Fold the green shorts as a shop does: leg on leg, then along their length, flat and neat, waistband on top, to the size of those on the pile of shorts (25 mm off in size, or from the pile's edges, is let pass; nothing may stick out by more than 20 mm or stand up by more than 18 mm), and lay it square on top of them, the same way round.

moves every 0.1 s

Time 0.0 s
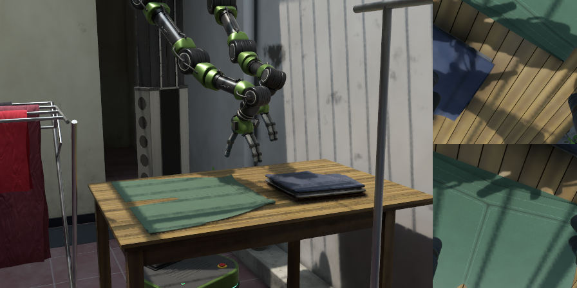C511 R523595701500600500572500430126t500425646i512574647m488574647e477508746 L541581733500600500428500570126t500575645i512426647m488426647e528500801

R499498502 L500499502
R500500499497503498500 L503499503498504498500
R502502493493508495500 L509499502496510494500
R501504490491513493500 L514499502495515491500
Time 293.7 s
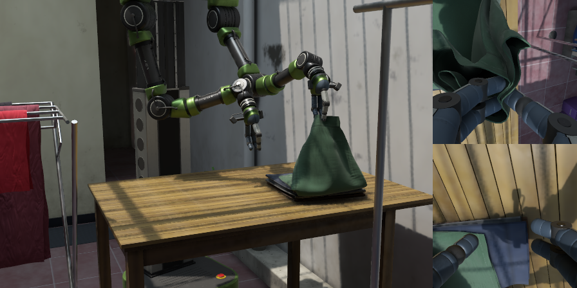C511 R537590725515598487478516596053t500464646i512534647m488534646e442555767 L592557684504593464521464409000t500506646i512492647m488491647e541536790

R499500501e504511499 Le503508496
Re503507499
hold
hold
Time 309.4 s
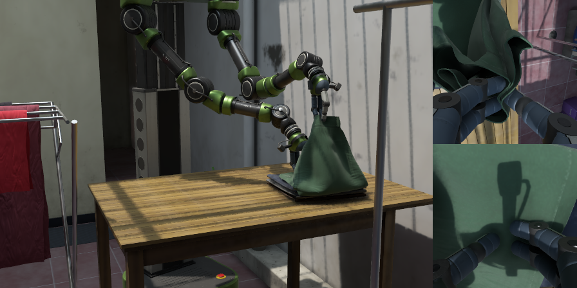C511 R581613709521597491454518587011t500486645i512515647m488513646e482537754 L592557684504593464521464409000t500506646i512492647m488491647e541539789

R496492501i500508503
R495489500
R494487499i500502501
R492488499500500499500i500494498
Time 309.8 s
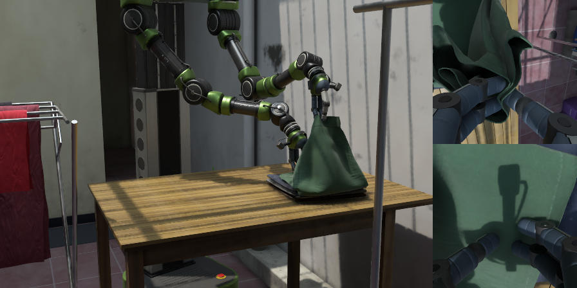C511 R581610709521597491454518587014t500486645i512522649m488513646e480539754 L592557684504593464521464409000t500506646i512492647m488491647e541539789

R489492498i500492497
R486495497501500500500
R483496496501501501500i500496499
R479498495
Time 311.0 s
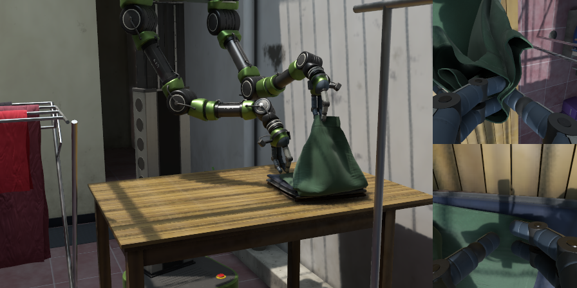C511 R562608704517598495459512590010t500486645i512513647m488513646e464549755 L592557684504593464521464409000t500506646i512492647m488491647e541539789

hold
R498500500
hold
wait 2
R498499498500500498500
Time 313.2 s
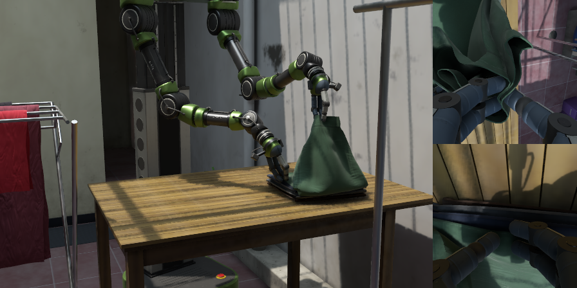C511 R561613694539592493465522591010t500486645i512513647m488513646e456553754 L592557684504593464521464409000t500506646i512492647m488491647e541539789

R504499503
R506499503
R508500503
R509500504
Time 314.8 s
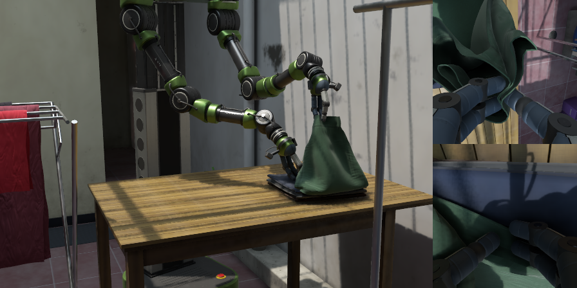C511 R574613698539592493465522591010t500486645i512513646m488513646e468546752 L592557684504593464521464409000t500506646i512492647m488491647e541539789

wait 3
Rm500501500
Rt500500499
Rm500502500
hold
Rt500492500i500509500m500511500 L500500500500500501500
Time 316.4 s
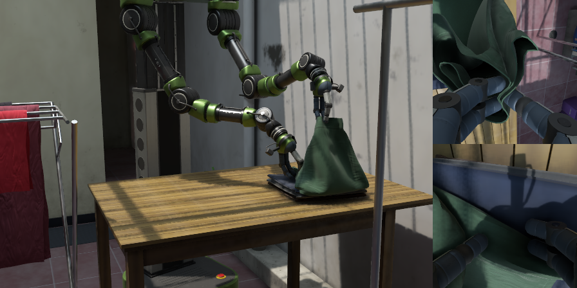C511 R572611699533594490454525585032t500478644i512526646m488528645e467547753 L594558682503593464521465409000t500506646i512492647m488491647e543537787

R494494502493488508500m500484496 L500500494
R494495502493487509500t500508499i500492499m500492499 L501499494499500499500
R495497502493486509500t500475508i500515505m500511504 L501499494
R496497501493486510500t500469509i500517505 L501500495499500499500
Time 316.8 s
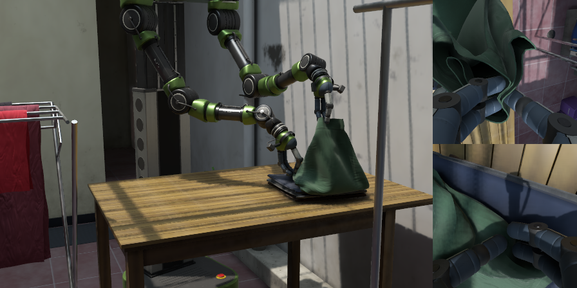C511 R570610700525596487440526575009t500489641i512514644m488516644e466548753 L595559679504593464521464409000t500506646i512492647m488491647e543536786

R497497501493485510500t500477505 L500500495
R498497501494485511500t500495501 L500500495499500500500
R498498501494485511500t500503499 L500500495499500500500
R499498500495487510500t500504499m500501500 L501499496
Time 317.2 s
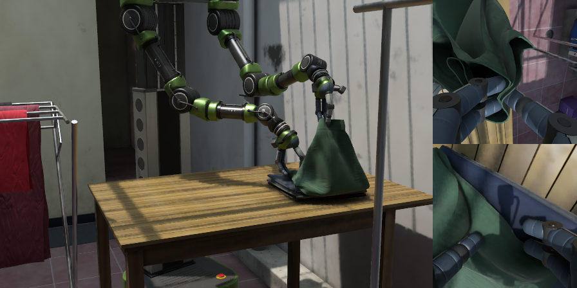C511 R570609700516597483424523562041t500469646i512527647m488526647e468547753 L595559677504593463521463410000t500506646i512492647m488491647e543535785

R498499500496488509500t500503499 L501499497499500499500
R499499501497491507500 L500499498
R499499501498493505500t500501500 L499499498
R499499501498496503500
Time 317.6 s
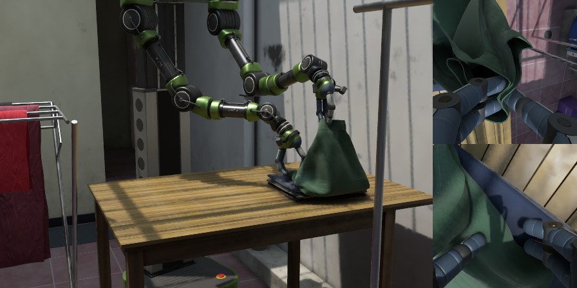C511 R569609700509598481416518552038t500471645i512527647m488527647e470545752 L596560676504592462521462410000t500506646i512492647m488491647e544534785

hold
hold
hold
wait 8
R498500499499499499500
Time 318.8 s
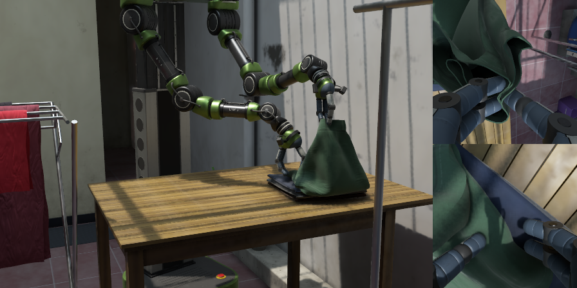C511 R569609700508598480415517549038t500472645i512527647m488527647e470545752 L595559676504592462521462410000t500506646i512492647m488491647e544534784

R497501498498499499500
R497503497496499499500
R497504496495499498500
R497505496494499498500
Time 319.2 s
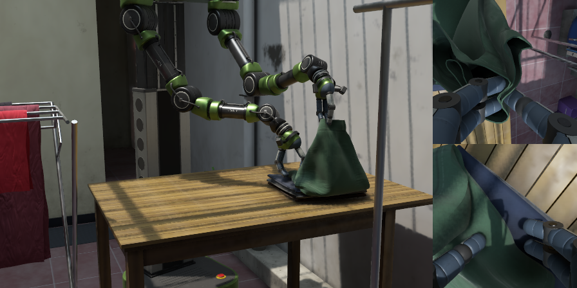C511 R569610699509597477414520548038t500472645i512527647m488527647e469546753 L595559676504592462521462410000t500506646i512492647m488491647e544534784

R497505496494498498500
R497506496493498498500
R498505496493499497500
R498504497493499497500
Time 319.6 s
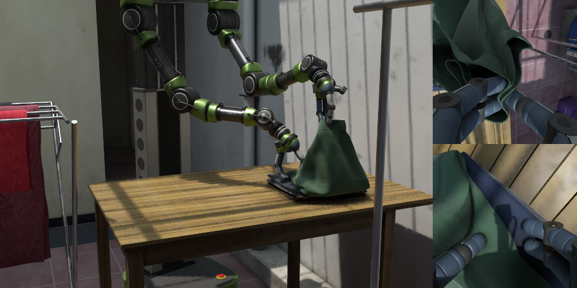C511 R568612697512594469414525544038t500472645i512527647m488527646e467547754 L595559676504592462521462410000t500506646i512492647m488491647e544534784

R500502498493499497500
R500501500493499498500
R502501501494500498500
R504501502494500498500m500502501
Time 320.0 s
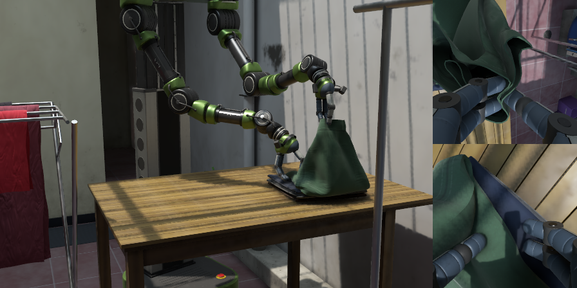C511 R569613696515591462414531542038t500472645i512527647m488526646e466548755 L595559676504592462521462410000t500506646i512492647m488491647e544534784

R506501502495501498500
R508501503495500498500
R510501504496500498500
R511501505496500498500m500503501
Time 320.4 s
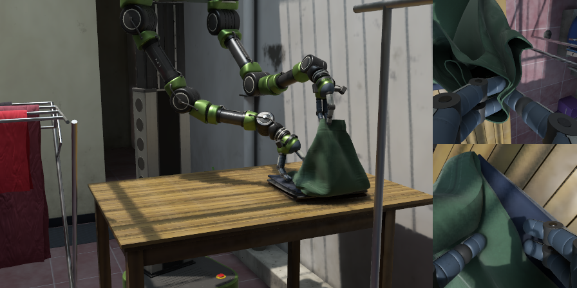C511 R571612696516589457415535540037t500472645i512527647m488526646e468547756 L595559676504592462521462410000t500506646i512492647m488491647e544534784

R511500505497500498500
R510500505497500498500m500504502
R509500504
R508500504m500504502
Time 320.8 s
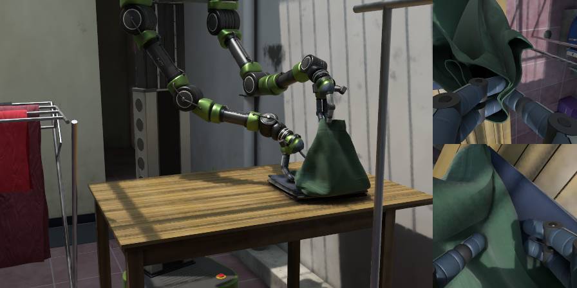C511 R575612698518587454416538539038t500472645i512527647m488526646e471545756 L595559676504592462521462410000t500506646i512492647m488491647e544534784

R506501503499500499500
R503501502
Rm500504501
R500501501
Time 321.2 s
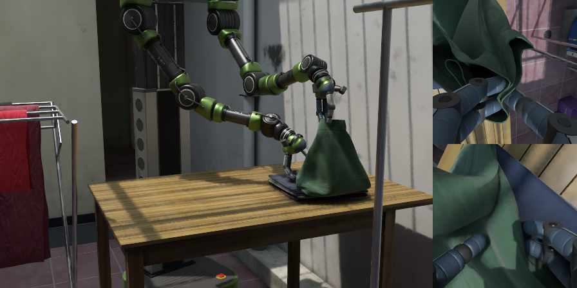C511 R577612698518586453416538538038t500472645i512527647m488527647e473544756 L595559676504592462521462410000t500506646i512492647m488491647e544534784

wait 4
Rm500505501
hold
Rt500502500i500497500m500500501
R498501500501501500500t500505500i500495500m500496500
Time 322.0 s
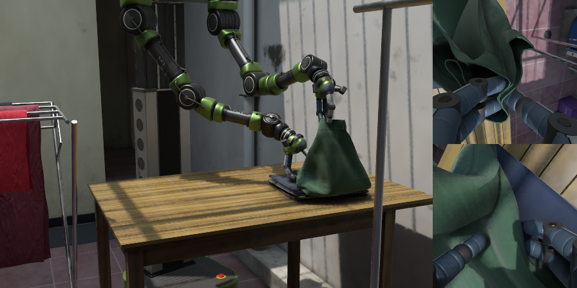C511 R578612698519586453416539538037t500472645i512526647m488526646e474544756 L595559676504592462521462410000t500506646i512492647m488491647e544534784

R497502500502501501500i500495500m500495500
R498501500503501501500t500505500i500495500m500496500
R498501500503500501500t500505500i500495500m500496500
R498501501503500501500t500505500i500495500m500496501
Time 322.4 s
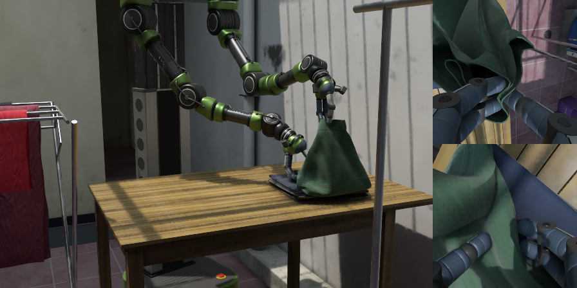C511 R577613698517588456416537539025t500478645i512520647m488520646e474543755 L595559676504592462521462410000t500506646i512492647m488491647e544534784

R497501501503500501500t500505500i500495500
R497501501503500501500t500505500i500495500m500497501
R497501500503500501500t500505500i500495500m500496500 L499499501
R498501500503500501500t500505500i500495500m500496500
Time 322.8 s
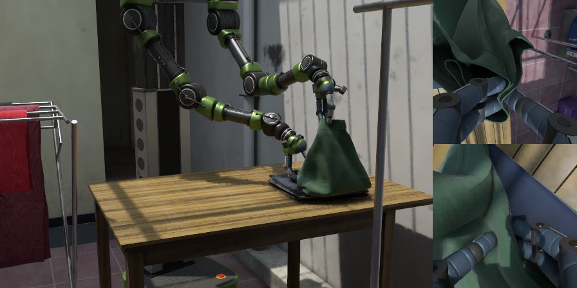C511 R577613699516590459415534540014t500484646i512514647m488515646e474543755 L595559676504592462521462410000t500506646i512492647m488491647e544534784

R498501500503500501500t500505500i500495500m500496501
R498501501503500501500t500506500i500494500m500496501
R497501501503500501500t500506500i500494500m500496501
R497501501503500501500t500502499i500494499m500495500
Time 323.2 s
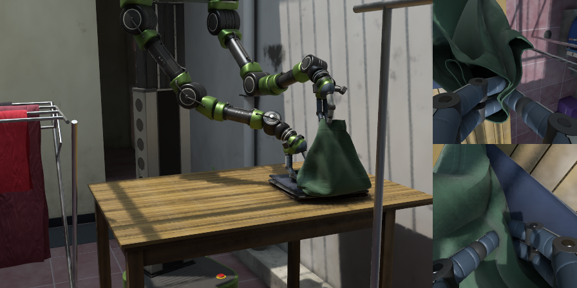C511 R577614699515591462415532541008t500486647i512510647m488511647e475543754 L596559676504592462521462410000t500506646i512492647m488491647e544534784

R497501501503500502500i500493499m500494499
Ri500493499m500493499
R498501500i500493499
R498501500501501500500i500494499m500494499
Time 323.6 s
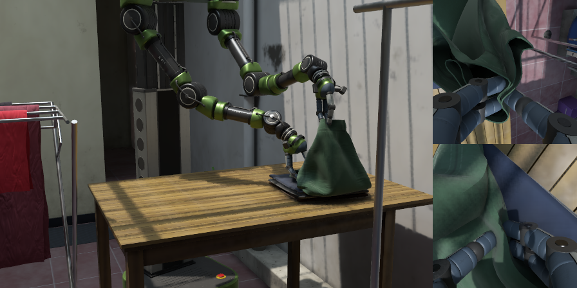C511 R576614699514592464414529542007t500483647i512505648m488508647e475542754 L595560676504592462521462410000t500506646i512492647m488491647e544534784

Ri500497499m500498499
Rt500511496i500494497m500494497
Rt500516494i500490495m500491496
Rt500518492i500488494m500488495
hold
Rt500517493
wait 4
R498500501 L499499502
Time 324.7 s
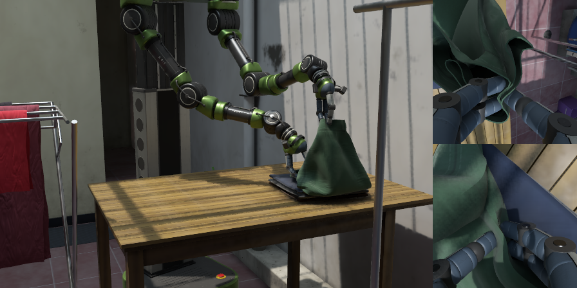C511 R576614699514593465415529543004t500484646i512504647m488507647e475542753 L596559676504592462521462410000t500506646i512492647m488491647e544534784

R498500502 L498498503
R497499503 L498498504
R497498504 L497498504
R497497505 L497498505501500501500
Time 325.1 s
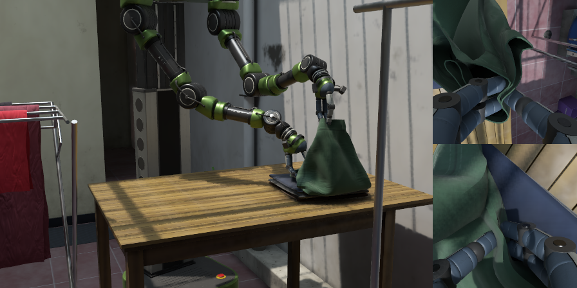C511 R576613699514593465415529543004t500484646i512503647m488507647e474543754 L595559677504592462521462410000t500506646i512492647m488491647e543535785

R497497506 L497498506
R496498506 L497497507
R496498507 L497498507
R496499507t500513495i500492497m500492497 L497498507501500500500
